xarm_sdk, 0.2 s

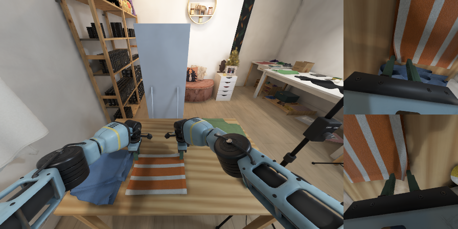R 587 -84 314, -14 0 -99, 99 -3 -14, 31. L 593 183 315, -14 2 -99, -99 4 14, 31. Base. Head -3 34. Camera 149 -4 920, 82 -4 -57, -5 -100 0
right.set_servo_cartesian([586.7, -83.8, 314.2, -172.1, 0.1, 88.5])
right.set_gripper_position(238)
left.set_servo_cartesian([593.0, 183.3, 315.1, 171.8, 0.8, -92.6])
left.set_gripper_position(239)
base.move(0.0, 0.0, 0.0)
head.move(-2.9, 34.5)

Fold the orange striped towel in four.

right.set_servo_cartesian([597.7, -84.4, 313.2, -176.6, 0.2, 88.5])
left.set_servo_cartesian([605.0, 182.8, 314.2, 176.3, 0.2, -92.6])
base.move(-0.1, 0.1, 0.0)
